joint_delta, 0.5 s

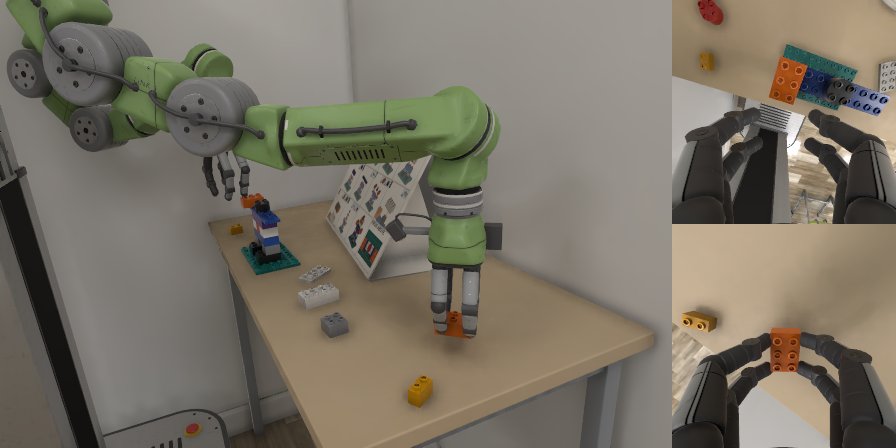R joints 35 29 23 39 144 110 60, 526 -513 48, 0 0 -100, 66 75 0, 25, tips 18 -18 145, 18 22 146, -18 20 146, -18 -21 145. L joints -36 -41 73 85 113 156 -104, 324 19 155, 1 0 -100, 29 -96 1, 51, tips 18 34 146, 18 -34 147, -18 -33 147, -18 32 146. Torso joints 727. Base. Camera 199 -948 363, 34 89 -31, 92 -38 -8

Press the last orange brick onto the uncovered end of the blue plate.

R448292704631387700355485t500533482i500454472m500454470r500544472 L549441311722548443706499t500500500i500500500m500500500r500500500 B500500500
